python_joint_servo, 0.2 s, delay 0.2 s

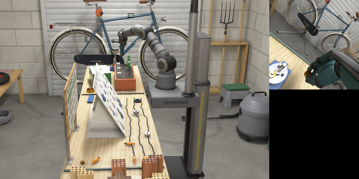R joints 48 40 -14 67 -19 44 53, 339 -528 129, 5 -2 -100, -14 -99 1, 7, tips 12 27 105, 20 48 106, 5 44 104. Torso joints 521. Base. Camera 404 2038 766, -6 -94 -34, -100 6 0
arm.servo_j([0.844, 0.699, -0.243, 1.178, -0.335, 0.769, 0.921])
arm.gripper.move(0.007)
arm.move_thumb(0.012, 0.027, 0.105)
arm.move_index(0.020, 0.048, 0.106)
arm.move_middle(0.005, 0.044, 0.104)
torso.move(0.521)
base.move(0.000, 0.000, 0.000)

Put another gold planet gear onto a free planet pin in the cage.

arm.servo_j([0.856, 0.697, -0.225, 1.207, -0.321, 0.729, 0.890])
arm.gripper.move(0.000)
arm.move_thumb(0.013, 0.035, 0.102)
arm.move_index(0.019, 0.041, 0.104)
arm.move_middle(0.005, 0.043, 0.104)
